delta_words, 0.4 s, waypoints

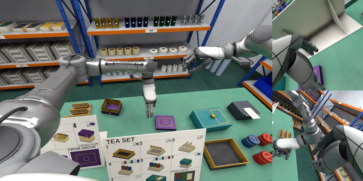R 252 327 456, -40 91 13, -86 -42 30, 13, tips 16 36 134, 26 65 135, 7 65 136, -11 44 71. L 62 558 401, 0 100 0, -20 0 98, 104, tips 9 10 133, 26 -112 135, 7 -113 135, -11 -43 71. Base. Head 19 46. Camera 710, 0 72 69, 100 0 0

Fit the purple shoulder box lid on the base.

R right 1 near 1 tipaway 0t500500500r500500500 L right 1 near 1 tipaway 0t500500500i500500500m500500500r500500500 B505497392 E500500
